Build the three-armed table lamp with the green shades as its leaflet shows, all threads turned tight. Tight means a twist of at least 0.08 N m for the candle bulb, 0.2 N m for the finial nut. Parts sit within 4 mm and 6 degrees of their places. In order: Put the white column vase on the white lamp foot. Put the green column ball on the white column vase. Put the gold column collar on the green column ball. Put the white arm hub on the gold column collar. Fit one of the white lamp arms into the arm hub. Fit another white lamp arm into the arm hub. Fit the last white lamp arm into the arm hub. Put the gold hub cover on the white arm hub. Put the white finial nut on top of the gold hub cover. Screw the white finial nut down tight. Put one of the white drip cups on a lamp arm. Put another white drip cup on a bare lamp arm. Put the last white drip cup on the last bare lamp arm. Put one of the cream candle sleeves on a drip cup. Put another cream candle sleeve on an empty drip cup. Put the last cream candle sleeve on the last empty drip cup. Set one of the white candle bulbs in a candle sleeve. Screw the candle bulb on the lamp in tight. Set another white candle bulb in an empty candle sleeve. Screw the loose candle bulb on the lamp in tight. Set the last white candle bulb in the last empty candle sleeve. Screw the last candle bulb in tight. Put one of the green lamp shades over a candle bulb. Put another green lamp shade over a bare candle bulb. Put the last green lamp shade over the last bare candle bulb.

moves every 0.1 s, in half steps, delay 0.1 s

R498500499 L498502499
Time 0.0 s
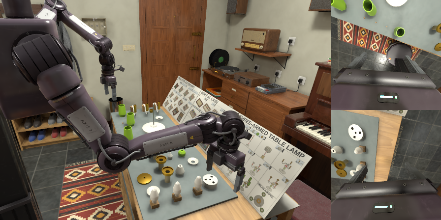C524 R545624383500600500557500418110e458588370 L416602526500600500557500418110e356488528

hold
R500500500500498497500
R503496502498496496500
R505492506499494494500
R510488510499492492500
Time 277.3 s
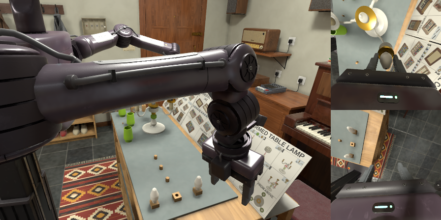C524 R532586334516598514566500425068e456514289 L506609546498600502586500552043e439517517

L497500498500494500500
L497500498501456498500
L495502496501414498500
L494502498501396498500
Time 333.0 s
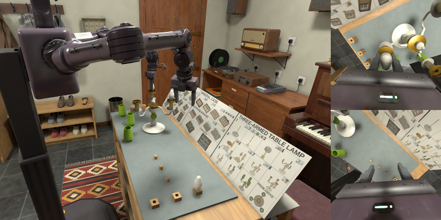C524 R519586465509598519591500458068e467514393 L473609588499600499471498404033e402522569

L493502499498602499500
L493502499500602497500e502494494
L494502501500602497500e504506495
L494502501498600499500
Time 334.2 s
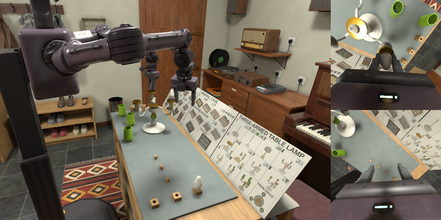C524 R519586465509598519591500458068e467515394 L473610588498600500448499586033e403519568

L496500499498530496500
L496502499497526498500
L496500499497526498500
L496500499498528499500e506508492
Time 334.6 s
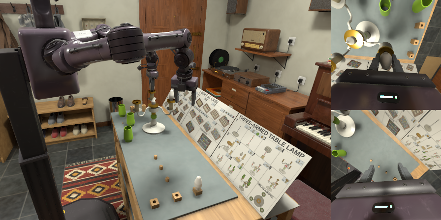C524 R519586465509598519591500458068e467514393 L473610588499600500469500595033e402519569

L496500499498528499500
L496502499497526498500
L496502499496520499500
L494500498497512500500
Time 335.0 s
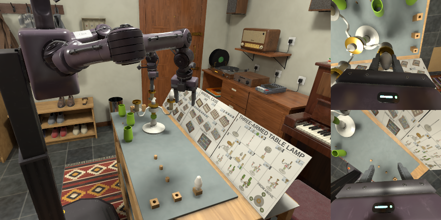C524 R519586465509598519591500458068e466515393 L473610588499600500489500599033e402519569

L494500498498510499500
L493502499498510499500e504510498
L493502499497510500500
L493502499497508500500
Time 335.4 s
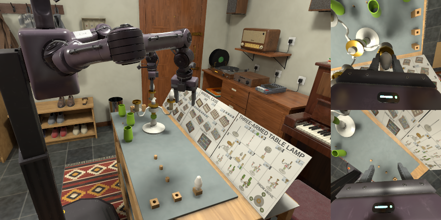C524 R519586465509598519591500458068e466514393 L473609588499600500497500600033e402519569

L494500498498508499500
L494500498497510500500
L493502499497510500500e508512493
L491500498498510499500
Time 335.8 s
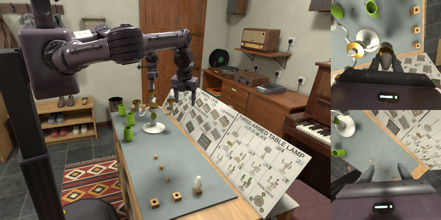C524 R519586465509598519591500458068e466514393 L473610588499600500503500600033e402519569

L491502498497510500500
L493502499497510500500
L494500498500500500500
hold
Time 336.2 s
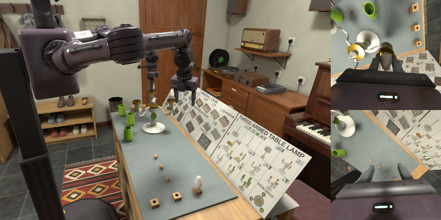C524 R519586465509598519591500458068e466514393 L473609588499600500508500600033e402519569

hold
hold
hold
L494502501501500498513
hold
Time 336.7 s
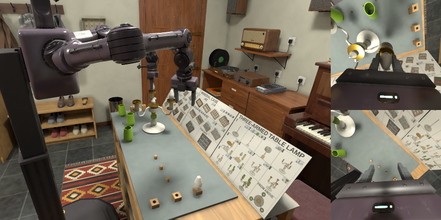C524 R519586465509598519591500458068e466514393 L473609588499600500507500600033e402519569

hold
hold
hold
L494500498
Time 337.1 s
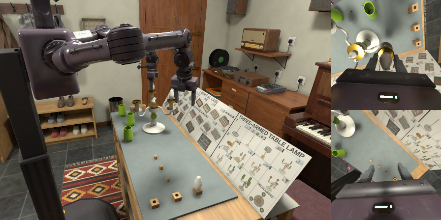C524 R519586465509598519591500458068e467514393 L473610588499600500507500600046e402519569

hold
hold
hold
L494502501
R497502498500500500486 L494500501
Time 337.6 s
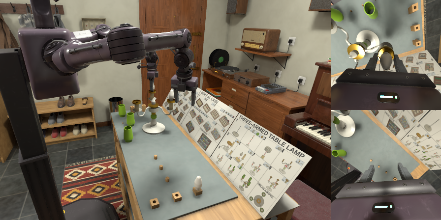C524 R519586465509598519591500458068e466514393 L473609588500600500507500600046e402519569

R499508484 L496482499
R503518467497500500500 L496460499
R508540448496500502500 L494442498
R512560436495500504500 L493434499500498500500
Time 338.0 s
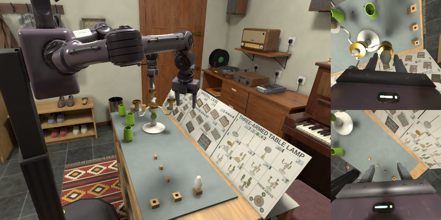C524 R520591458508598518591500458054e465517390 L473601588500600500507500600046e401515569

R514574430493500502500 L488438503499494502500
R517580430490500503500 L478450508499488502500
R516582431490502503500 L474470510499478502500
R514580433492502504500e507510508 L475488513499470502500
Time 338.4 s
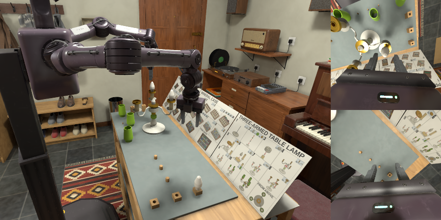C524 R524608443505599512590500457054e465522388 L470590589499600500497500600046e398509570

R516582434492500504500e512516514 L473496512500466503500
R518582435492500501500e513528515 L474494508500464503500
R516586431490500503500e515534519 L475494509500464503500e497492500
R516584434492500504500e518536526 L474496508499464502500e498486499
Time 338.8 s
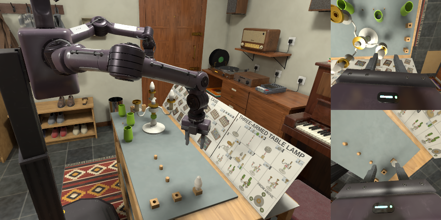C524 R529626428502600505590500457054e467528391 L466588592497600499471500596046e395507573

R513580441493502502500 L474496508499464502500e497490500
R509572449493502502500 L474498510499464502500e498498503
R506556467 L474498510498464503500e498502503
R503542480 L474498510498464503500e493498502
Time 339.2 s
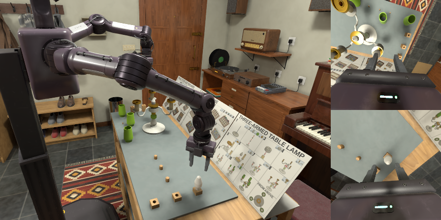C524 R532643416499600501590501457054e470534396 L462587594496600497445500584046e392506575

R500522490498500499500 L475498509499466502500e493494502
L474496508499466502500e494496505
L473496509499464502500e494496505
L474500510499464502500e492496504
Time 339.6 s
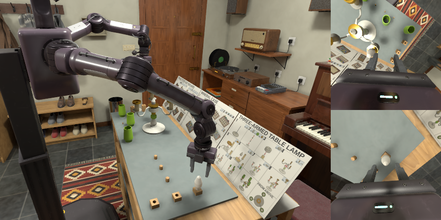C524 R532645415500600500590500457054e471536397 L457586596496600495424500566046e388504578

L477500510499464502500e494498505
L477498507497464500500
L475498509497466500500
L474498510496466502500e490494503
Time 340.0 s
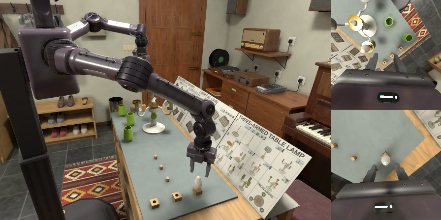C524 R532645415500600500590500457054e471536398 L453586598497600492410500543046e383504582

L475498509497464500500
L477498507499464502500
L477498510499464502500
L477500510497464500500e485500509
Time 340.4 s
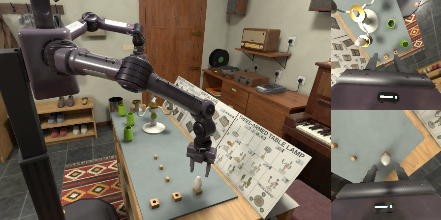C524 R532645415500600500590500457054e471536397 L448585600498599490401500516046e378503585

L477500510497466500500e482492506
L477498510497466500500e481496508
L475500509497464500500e481504511
L477500510498464499500
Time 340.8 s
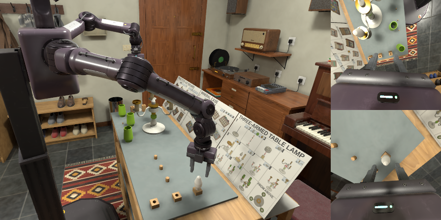C524 R532645415500600500590500457054e471536398 L444584602501599488401500488046e372502588

R497500500 L477500510498464499500
L477500510497464500500
L477500510497464500500
L480500510498466499500
